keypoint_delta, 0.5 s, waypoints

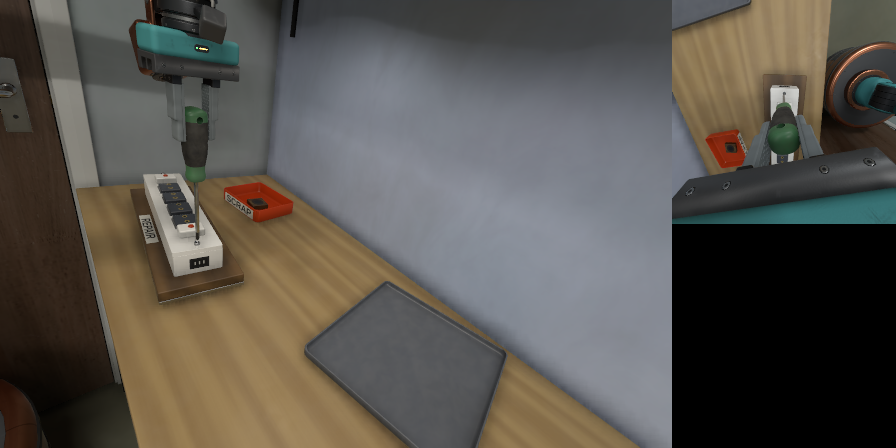R -184 118 445, 0 100 1, -64 1 -77, 33. Camera 389, 9 45 89, 98 -19 0

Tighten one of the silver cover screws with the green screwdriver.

R501509501484500497513499499
